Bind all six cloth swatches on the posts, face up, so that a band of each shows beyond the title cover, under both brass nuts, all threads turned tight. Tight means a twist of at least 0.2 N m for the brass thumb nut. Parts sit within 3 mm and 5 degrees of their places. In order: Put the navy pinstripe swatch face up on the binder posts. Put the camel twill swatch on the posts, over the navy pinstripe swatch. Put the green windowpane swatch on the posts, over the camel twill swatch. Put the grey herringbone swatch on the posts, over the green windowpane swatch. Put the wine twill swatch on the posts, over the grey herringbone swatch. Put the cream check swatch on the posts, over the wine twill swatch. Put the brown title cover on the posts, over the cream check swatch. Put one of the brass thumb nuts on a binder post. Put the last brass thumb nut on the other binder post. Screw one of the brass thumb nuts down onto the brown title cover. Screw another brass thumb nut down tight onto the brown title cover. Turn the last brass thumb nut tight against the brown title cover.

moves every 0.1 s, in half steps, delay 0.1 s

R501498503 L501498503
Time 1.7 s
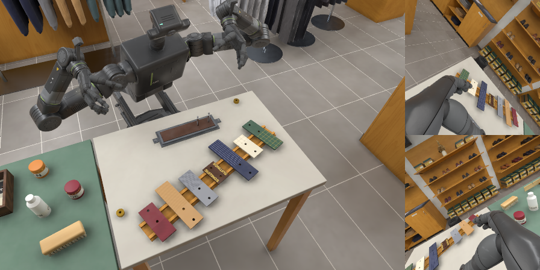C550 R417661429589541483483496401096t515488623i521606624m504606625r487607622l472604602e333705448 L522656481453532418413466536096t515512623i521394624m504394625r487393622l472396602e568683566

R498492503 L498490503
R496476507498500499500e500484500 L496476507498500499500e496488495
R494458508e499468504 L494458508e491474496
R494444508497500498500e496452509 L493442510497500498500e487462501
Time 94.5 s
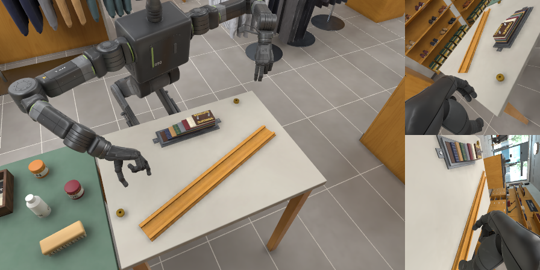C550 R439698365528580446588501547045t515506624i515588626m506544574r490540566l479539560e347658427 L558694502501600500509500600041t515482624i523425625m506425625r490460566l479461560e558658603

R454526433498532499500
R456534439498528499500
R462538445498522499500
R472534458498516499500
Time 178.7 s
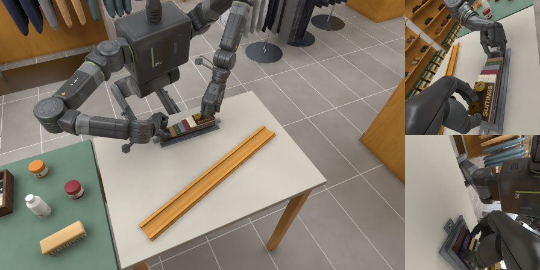C550 R459712431557578525460500592013t514527624i515567625m506543573r490541565l479540559e371666411 L503702450500600500542500591022t515473625i524436626m506436625r490460566l479461560e538600522

L499498502500506500500t501491497i499504498m500503498r500500499l500499499e514510502
L497500501500536500500t502482495i499507497m500506497r500500497l500500497e587574514
L499498502500568500500t502476492i498510496m500509496l501500497e638644523
L506498502499592502500t503476491m500509496r500500497l501500497e629674512
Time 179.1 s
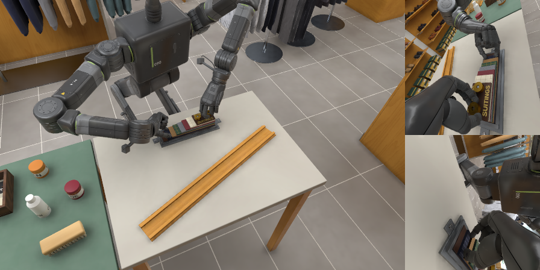C550 R459712431557578525460500592013t514527624i515567625m506543573r490541565l479540559e371666411 L502702450500600501562499579018t515471624i524439624m506437624r490460564l479461558e552613524

L504498500499602502500t502473490i498510497m500510496r500500497l501499497
L503496499499610502500t502472489i498513496m499513495e528620453
L500496500499614502500m499513494r500500497l500500498
L500498500499614502500t501473489i498514495r500500497l500500498e472560421
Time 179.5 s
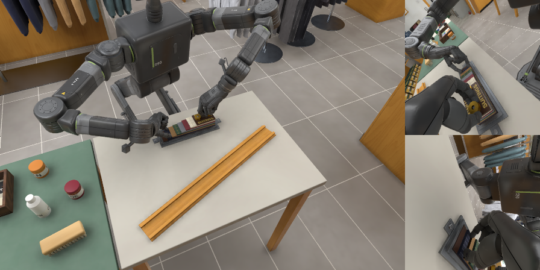C550 R459712431557578525460500592013t514527624i515567625m506543573r490541565l479540559e370666411 L503702450500600501599500516017t516469624i523438625m506437625r490460561l479460555e561639517

L498498499499616502500l500500498
L497498501500616500500i498513495r500499497l500499498e441522413
L497498501500616500500
L497496501500614500500e431506426
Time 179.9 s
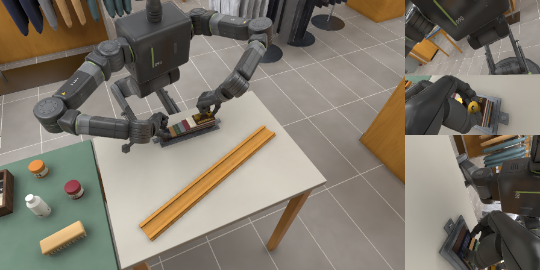C550 R459712431557578525460500592013t514528624i515567625m506543573r490541565l479540559e370666411 L503702450500600500580500441017t516470624i524439625m505437624r491459557l479460552e551645501

L497496501500616500500t500473490m500512495r499499499l500499499e426492433
L497496503500618500500e430482445
L497496503500618500500
L497498503498616499500t500474490i498511496r500498499
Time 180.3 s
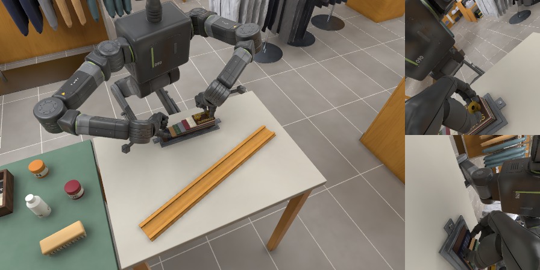C550 R459712431557578525460500592013t514527624i515567625m506543573r490541565l479540559e370666411 L503702450499600500513500401017t516470624i524439625m506437625r490458556l478459551e539644490

L497498501498616499500e462482478
L497496501501596498500t499476490m500511495e469470487
L497496503501554498500t499476491
hold
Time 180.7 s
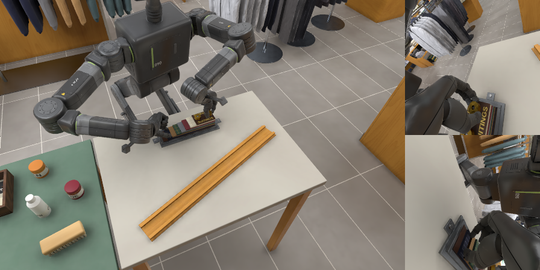C550 R459712431557578525460500592013t514528624i515567625m506543573r490541565l479540559e371666411 L503702449500600501453500412017t516470624i523438625m506437625r490457556l478459551e533640487

Lt499475490
hold
Lt499480493i499509497m500509496
Lt500492498i500504499m500504499
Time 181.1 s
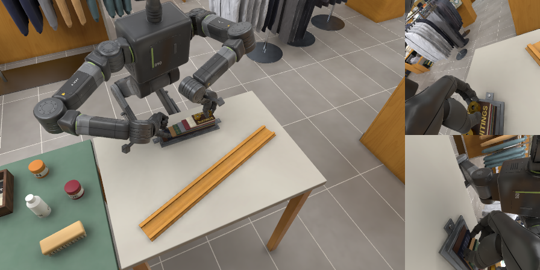C550 R459712431557578525460500592013t514528624i515567625m506543573r490541565l479540559e370666411 L503702449500600500452500413017t515470624i524438625m506436625r490457556l478459551e533640487

L498496504500496500500t500501500i500499500m499500500
L498496504500462500500t500501500m500499500
L498498504500418500500t500501500i499498500m500498500
L499500502500390500500t500501500i499498500m500498500e525514513
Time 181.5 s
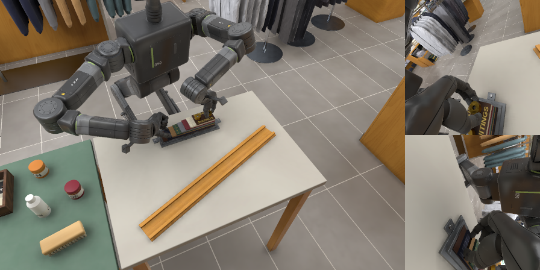C550 R459712431557578525460500592013t514527624i515567625m506543573r490541565l479540559e371666411 L502702450500600500476500403022t516472624i524436625m506435625r490457556l478459551e535642488

L502498501500386500500t500505500i500495500m500495500r500501501l500500501
L502498501501386498500t500505500i500494500m500496500r500502504l500500503
L501498503500384500500r500501503l500501503
L501498503500386500500t500501500i500498500m500499500r500502506l501502505e566504560
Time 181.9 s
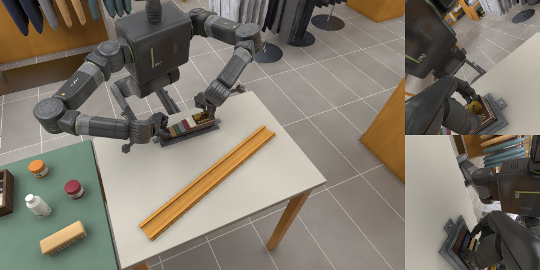C550 R459712431557578525460500592013t514527624i515567625m506543573r490541565l479540559e371666411 L503702449500600501553500416032t515477624i524430625m506430625r490458559l478459554e544645494

L501498503500386500500r500501504l500501503
L501498503500386500500r500500504l500500503e565486579
L499498502498388499500r500500502l500500502e557474582
L501496503498386499500r500500502
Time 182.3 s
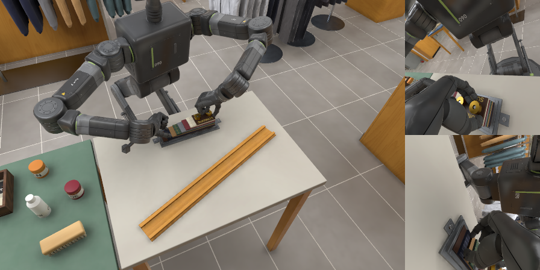C550 R459712431557578525460500592013t514527624i515567625m506543573r490541565l479540559e370666411 L503702449500600501598500480032t515477624i524430625m506430625r490459564l478460557e557642509

L500498504498388499500r500500502e534448581
L501500503498386499500r500500502l501500501
L500500500500392500500e487400553
L498500499499400502500m500499501
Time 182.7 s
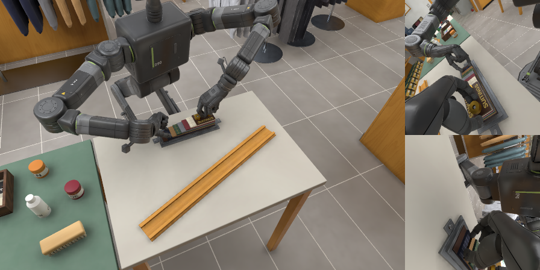C550 R459712432557578525460500592013t514527624i515567625m506543573r490541565l479540559e370666411 L503702450500600501583499555032t515477624i524430625m506430625r490459566l479460559e560628523

L496498500498408499500l500501501e400342500
L497496503498422499500
L501494503500452500500
L504498502499480502500
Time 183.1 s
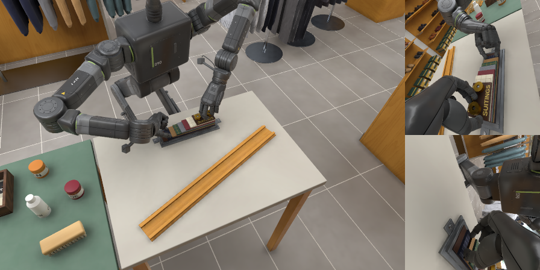C550 R459712431557578525460500592013t514527624i515567625m506543573r490541565l479540559e371666411 L502701450500600501544499590033t515477624i524430625m506429626r490459566l479461560e539601522

hold
hold
Lm500502499
Lt500494500i500506500m500506499
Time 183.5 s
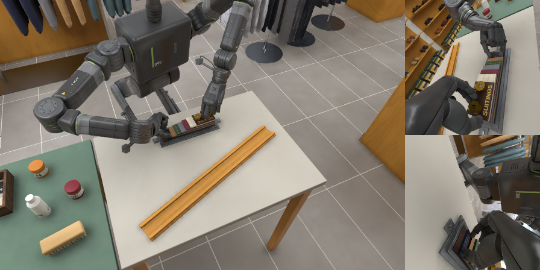C550 R459712431557578525460500592013t514527624i515567625m506543573r490541565l479540559e371666411 L503702450499600500543500590032t515477624i524430625m506430626r490459566l479461560e538600522

Lt500490500i500510500m500506500
Lt500495500i500505500
Lt500501500i500505500m500505500
Lt500494498i499503499m500503499
L499500502500506500500t501482495i499509498m499507497r500500498l500499498
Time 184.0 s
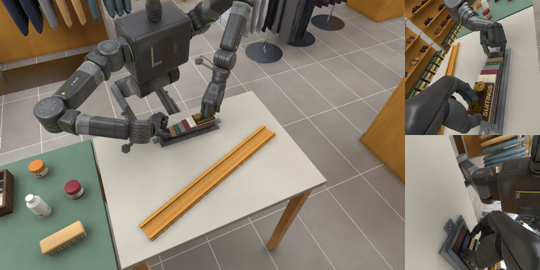C550 R459712431557578525460500592013t514527624i515567625m506543573r490541565l479540559e371666411 L503702450499600500543500590021t515473624i524437626m506436626r490459566l479461560e538600522

L497500501500536500500t502476492i498510496m499509495r500500497l501500497e584574516
L499500502500568500500m500508496l501499497
L504498502499590502500t502475492i498510497m500509497r500500497l501499497e625674511
L504498500499598502500t503473490i499511496m500510496r500500497
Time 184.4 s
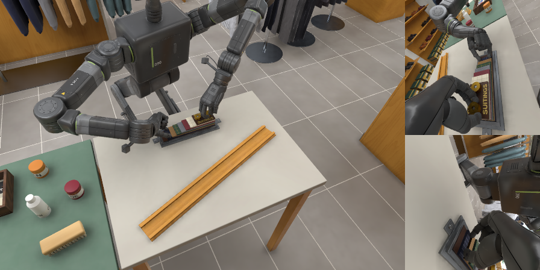C550 R459712431557579525460500592013t514527624i515567625m506543573r490541565l479540559e370666411 L503702450500600501574499567018t516470624i523438625m506437625r490459563l479460556e558623525

L500498500499604502500t502470488i498515495m499514494l500500498e527614457
L499498502499612502500t502471488r500500497l500500498
L497498501499616502500t502472489m500514494l500500498e472558421
L497498501499616502500t501473489i498514495m500513494r500499497l500499498
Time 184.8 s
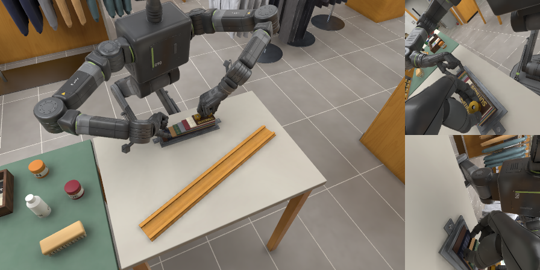C550 R459712431557578525460500592013t514527624i515567625m506543573r490541565l479540559e370666411 L503702450500600500600500499017t516469624i524438625m505437625r490459559l479460554e560642514

L497498501500616500500t501474490m500512495l500499498e442526411
L497498501500616500500t501475490i498513495r499499498e434518414
L497498501500618500500t501476491i497512496m500511495r499499498l500499499e427506420
L497498503500616500500t501477492i497511496l500499499e428492433
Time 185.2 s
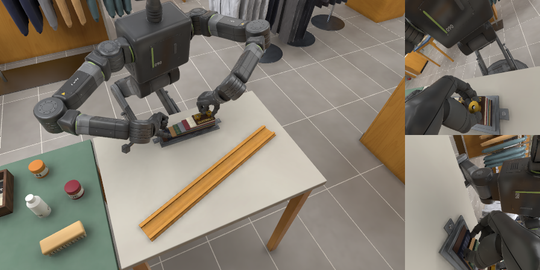C550 R459712431557578525460500592013t514528624i515567625m506543573r490541565l479540559e370666411 L503702449500600500568500427017t516469624i525438625m506437625r490458557l478459552e548645498

L497498503500616500500m500511496r500499499e431486443
L497498503501616498500t501478492m500510496r500499499
L497498503501616498500
L498498504500614500500t500478492e462482478
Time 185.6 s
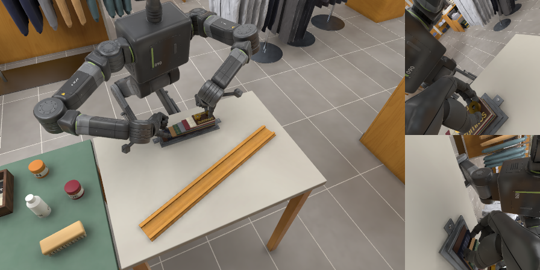C550 R459712431557578525460500592013t514528624i515567625m506543573r490541565l479540559e371666411 L503702449500600500495500400017t516470624i524438625m506437625r490457556l478458551e537644489

L498498504500600500500t500477492
L498496504501558498500e483478495
hold
hold
